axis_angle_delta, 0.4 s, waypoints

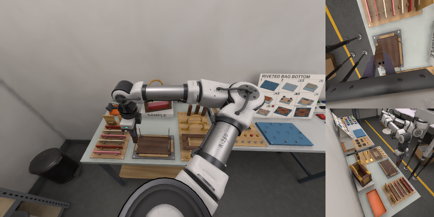R 555 152 211, -2 4 -100, 100 0 -2, 22. Base. Camera 252 3 664, 72 3 -70, 4 -100 0

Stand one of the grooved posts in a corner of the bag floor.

position: -0.3 0.2 -4.8; rotation: -0.81 -0.58 0.03 2.2; gripper: 0.0
base: 0.0 0.0 0.0
